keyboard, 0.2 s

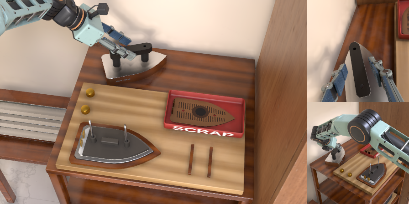R -76 891 907, 67 72 17, 25 0 -97, 54. Base. Camera 1751, 0 79 62, 100 -1 0

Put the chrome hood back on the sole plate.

> d6 f11 w1
